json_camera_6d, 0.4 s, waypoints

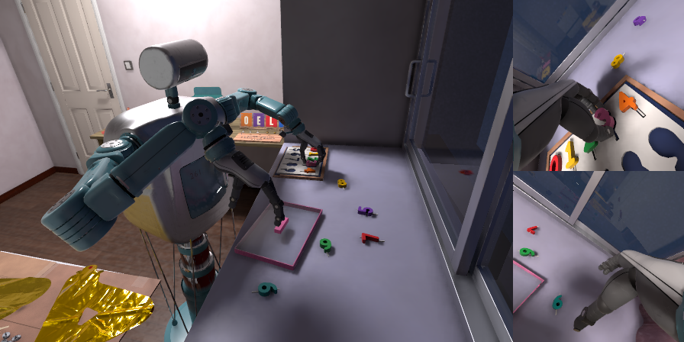R -3 84 656, 7 88 46, 86 19 -48, 96, tips 15 -12 123, 21 106 124, 4 106 125. L 236 -42 1317, 7 88 46, -94 -9 32, 40, tips 16 -19 125, 21 -73 125, 4 -74 126. Base. Camera 622, -7 -89 -46
{"right": {"position": [-0.003, 0.084, 0.656], "rotation": [0.512, -0.427, 0.745, 0.856, 0.185, -0.482], "gripper": 0.096, "thumb": [0.015, -0.012, 0.123], "index": [0.021, 0.106, 0.124], "middle": [0.004, 0.106, 0.125]}, "left": {"position": [0.236, -0.042, 1.317], "rotation": [-0.328, 0.458, -0.826, -0.942, -0.093, 0.323], "gripper": 0.040, "thumb": [0.016, -0.019, 0.125], "index": [0.021, -0.073, 0.125], "middle": [0.004, -0.074, 0.126]}, "base": [0.000, 0.000, 0.000]}

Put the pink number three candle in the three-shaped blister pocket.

{"right": {"position": [-0.003, 0.084, 0.656], "rotation": [0.512, -0.427, 0.745, 0.856, 0.185, -0.482], "gripper": 0.096, "thumb": [0.015, -0.012, 0.123], "index": [0.021, 0.106, 0.124], "middle": [0.004, 0.106, 0.125]}, "left": {"position": [0.236, -0.039, 1.318], "rotation": [-0.328, 0.458, -0.826, -0.942, -0.093, 0.322], "gripper": 0.025, "thumb": [0.016, -0.031, 0.123], "index": [0.021, -0.066, 0.124], "middle": [0.004, -0.070, 0.124]}, "base": [0.000, 0.000, 0.000]}
